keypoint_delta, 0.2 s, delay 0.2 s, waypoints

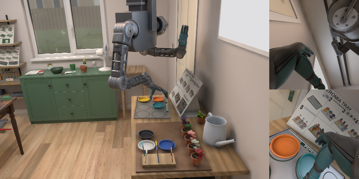R 166 709 1645, 8 100 0, 99 -8 9, 96, tips 15 -18 120, 21 112 121, 4 113 122, -12 113 118. L 351 206 1695, -18 -42 -89, -26 89 -37, 96, tips 15 12 123, 21 -106 124, 4 -106 125, -13 -107 122. Base. Camera 1688, -2 36 93, 100 4 0

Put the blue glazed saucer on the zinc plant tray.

R500500391499500509501500487t500500500i500500500m500500500r500500500 L500501499500500500500500500 B500500500
